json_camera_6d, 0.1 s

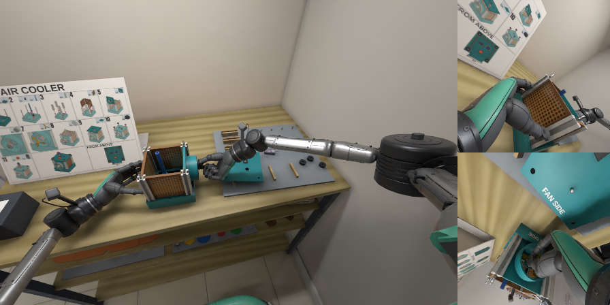R -110 45 606, -99 8 -11, -2 72 69, 0, tips 16 41 122, 17 48 123, 7 45 63, -10 43 56, -22 42 51. L -277 78 579, 98 -14 17, 22 69 -69, 96, tips 16 11 123, 22 -107 123, 4 -113 125, -13 -108 121, -28 -105 102. Base. Head -14 41. Camera 550, 1 -71 -70
{"right": {"position": [-0.110, 0.045, 0.606], "rotation": [-0.130, -0.691, 0.711, -0.020, 0.719, 0.695], "gripper": 0.000, "thumb": [0.016, 0.041, 0.122], "index": [0.017, 0.048, 0.123], "middle": [0.007, 0.045, 0.063], "ring": [-0.010, 0.043, 0.056], "little": [-0.022, 0.042, 0.051]}, "left": {"position": [-0.277, 0.078, 0.579], "rotation": [0.019, -0.714, -0.700, 0.219, 0.686, -0.694], "gripper": 0.096, "thumb": [0.016, 0.011, 0.123], "index": [0.022, -0.107, 0.123], "middle": [0.004, -0.113, 0.125], "ring": [-0.013, -0.108, 0.121], "little": [-0.028, -0.105, 0.102]}, "base": [0.000, 0.000, 0.000], "head": [-0.237, 0.719]}

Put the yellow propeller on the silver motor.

{"right": {"position": [-0.107, 0.047, 0.606], "rotation": [-0.132, -0.693, 0.709, -0.019, 0.717, 0.697], "gripper": 0.000, "thumb": [0.021, 0.077, 0.100], "index": [0.025, 0.013, 0.097], "middle": [0.007, 0.045, 0.062], "ring": [-0.010, 0.043, 0.056], "little": [-0.022, 0.042, 0.051]}, "left": {"position": [-0.280, 0.077, 0.578], "rotation": [0.019, -0.714, -0.700, 0.221, 0.686, -0.693], "gripper": 0.096, "thumb": [0.017, 0.013, 0.122], "index": [0.022, -0.107, 0.124], "middle": [0.004, -0.112, 0.124], "ring": [-0.013, -0.108, 0.121], "little": [-0.028, -0.105, 0.102]}, "base": [0.000, 0.000, 0.000], "head": [-0.235, 0.719]}
